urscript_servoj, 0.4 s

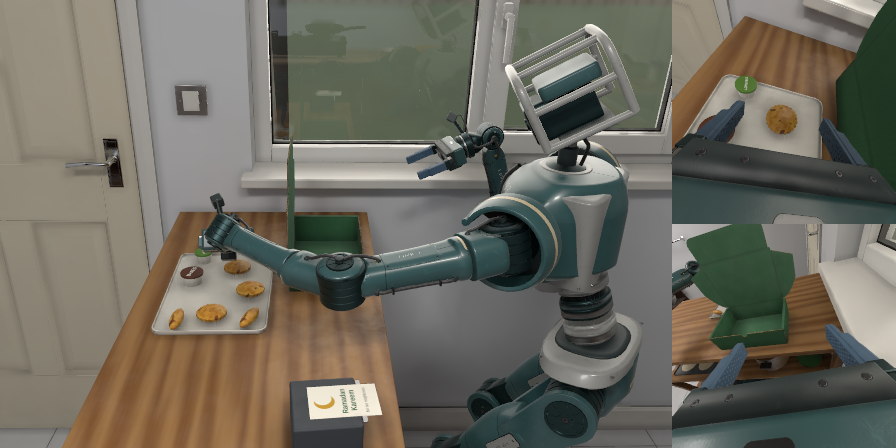R joints 31 18 5 134 -121 95 -4, 451 -148 202, 66 65 -38, 70 -71 0, 110. L joints 78 52 -73 58 -56 55 -57, 665 329 91, 55 -62 -57, -75 -67 1, 105. Torso joints 327. Base. Camera -314 1252 765, 54 -73 -42, -80 -60 1
servoj([0.5389, 0.3159, 0.0829, 2.3460, -2.1116, 1.6542, -0.0647]) # right
rq_move(0) # right
servoj([1.3558, 0.9133, -1.2820, 1.0190, -0.9723, 0.9554, -0.9991]) # left
rq_move(12) # left
set_torso([0.327])
set_base([0.000, 0.000, 0.0000])

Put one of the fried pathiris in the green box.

servoj([1.3120, 0.8343, -1.3557, 1.0198, -1.0783, 0.7963, -0.8656]) # left
rq_move(26) # left
